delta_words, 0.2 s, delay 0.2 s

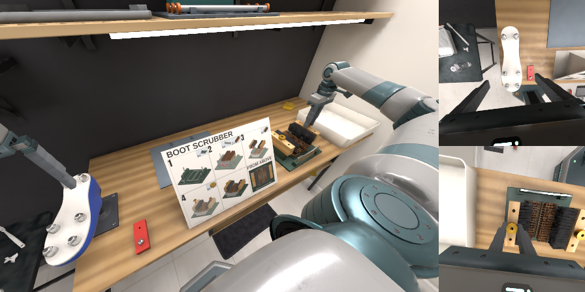R 476 453 642, 0 100 0, -88 0 -48, 29. L -402 294 146, 0 100 0, 82 0 57, 128. Base. Camera 584, 0 69 72, 100 0 0

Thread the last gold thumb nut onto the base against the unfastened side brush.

R left 1 down 1 away 1 ccw 6 open 15 L right 0 B500500500
